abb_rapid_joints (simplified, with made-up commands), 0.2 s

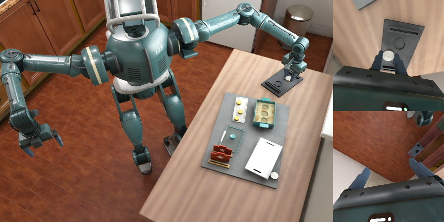R joints 43 115 -43 113 108 -86 5, 278 -509 229, 0 0 -100, 0 100 0, 110. L joints 84 100 -99 71 97 -75 72, 262 698 77, 1 -1 -100, -98 -21 -1, 30. Torso joints 332. Base. Camera 1040 -200 1221, -59 17 -79, 37 93 -8
T_ROB_R: MoveAbsJ [43.5,115.5,-43.4,113.2,107.9,-85.5,4.8], v10, fine, tool0;
T_ROB_R: g_MoveTo 110.0;
T_ROB_L: MoveAbsJ [83.6,99.8,-99.2,71.1,96.9,-75.2,72.1], v10, fine, tool0;
T_ROB_L: g_MoveTo 30.1;
Set_torso [332.0];
Set_base [0.0,0.0,0.0];

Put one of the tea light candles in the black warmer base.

T_ROB_R: MoveAbsJ [43.4,115.4,-43.4,113.1,107.9,-85.6,4.8], v10, fine, tool0;
T_ROB_L: MoveAbsJ [82.6,101.7,-100.7,66.0,99.4,-74.1,69.3], v300, fine, tool0;
T_ROB_L: g_MoveTo 26.8;
Set_base [-0.1,-0.1,0.0];
